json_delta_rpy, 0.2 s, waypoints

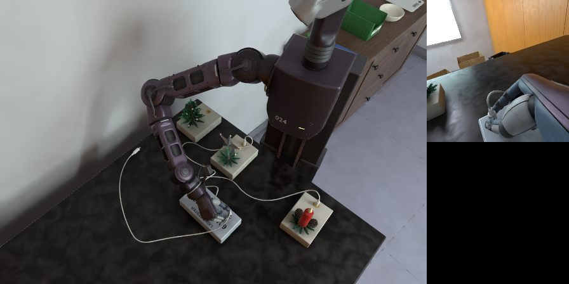R 352 -70 1074, -41 66 -63, 85 53 1, 3, tips 12 26 105, 13 47 105, 6 37 56, -8 35 50, -18 34 45. Base. Camera 735 93 2071, -50 -28 -82, -50 87 0

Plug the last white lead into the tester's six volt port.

{"arm": {"position": {"x": 2.0, "y": -0.1, "z": -0.3}, "rotation": {"roll": 0.0, "pitch": 0.1, "yaw": 0.0}, "grip": 0.00, "thumb": {"thumb_x": 0.8, "thumb_y": 5.8, "thumb_z": -1.8}, "index": {"index_x": 0.7, "index_y": -5.3, "index_z": -1.7}, "middle": {"middle_x": 0.0, "middle_y": 0.0, "middle_z": 0.1}, "ring": {"ring_x": -0.1, "ring_y": -0.1, "ring_z": 0.0}, "little": {"little_x": -0.4, "little_y": -0.1, "little_z": -0.6}}, "base": {"forward": -0.1, "left": 0.1, "turn_left": 0.0}}
